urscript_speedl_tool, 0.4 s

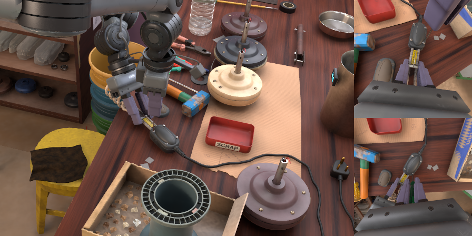R 11 674 789, 0 100 0, -11 0 -99, 13. L -18 760 850, 42 77 -48, -75 0 -66, 25. Camera 782, 6 66 75, 100 -9 0

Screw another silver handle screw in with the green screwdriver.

speedl(in_tool([0.002, -0.002, 0.000, 0.01, 0.01, 2.04]), a=5) # right
rq_move(254) # right
speedl(in_tool([0.000, 0.000, 0.000, 0.00, 0.00, 0.00]), a=5) # left
rq_move(255) # left
